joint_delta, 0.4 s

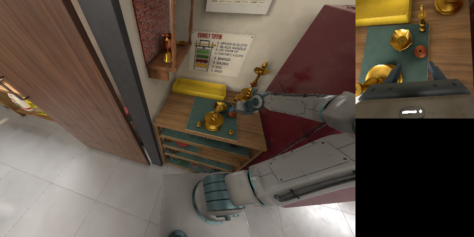R joints 90 41 69 119 -53 24 -158, 512 -252 121, 51 1 -86, -17 -98 -12, 73. Torso joints 524. Base. Camera 1 148 672, 65 -2 -76, -4 -100 0

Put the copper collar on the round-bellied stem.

R482560438499292391520500 T499 B500500500
